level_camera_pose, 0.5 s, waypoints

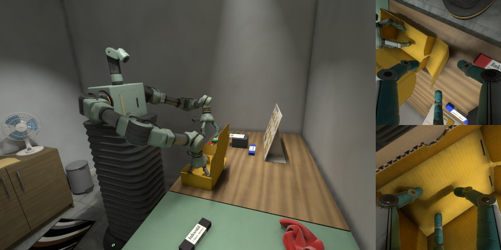R 36 538 843, 11 96 24, 99 -13 7, 70, tips 0 -43 146, 37 22 145, -37 21 145. L 104 403 1090, -3 91 -42, -50 35 79, 86, tips 0 51 146, 44 -26 146, -44 -25 147. Base. Camera 561, -2 28 96, 100 7 0
R509635461511596524599487507070t500500500i500500500m500500500 L526601522497591458450535579086t500500500i500500500m500500500 B500500500

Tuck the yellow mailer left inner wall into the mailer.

R508639461512596525599486506079t500498501m487499502 L525609538501587451419530551085 B500500499
